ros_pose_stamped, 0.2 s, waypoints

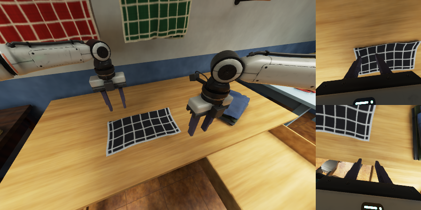R 401 -161 928, 0 0 -100, 34 -94 0, 53. L 540 200 928, 0 0 -100, 34 -94 0, 54. Base. Head 0 42. Camera 154 0 1287, 74 0 -67, 0 -100 0
right_pose: {position: {x: 0.4012, y: -0.1608, z: 0.9280}, orientation: {x: 0.985, y: 0.173, z: 0.001, w: 0.000}}
right_gripper: {position: 0.0527}
left_pose: {position: {x: 0.5397, y: 0.1999, z: 0.9276}, orientation: {x: -0.985, y: -0.175, z: 0.002, w: 0.001}}
left_gripper: {position: 0.0538}
base: {forward: 0.0000, left: 0.0000, turn_left: 0.000}
head: {pan: -0.002, tilt: 0.734}

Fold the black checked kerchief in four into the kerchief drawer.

right_pose: {position: {x: 0.4058, y: -0.1334, z: 0.9271}, orientation: {x: 0.985, y: 0.170, z: 0.005, w: -0.001}}
left_pose: {position: {x: 0.5442, y: 0.1888, z: 0.9269}, orientation: {x: -0.984, y: -0.177, z: 0.001, w: 0.000}}
head: {pan: 0.002, tilt: 0.733}
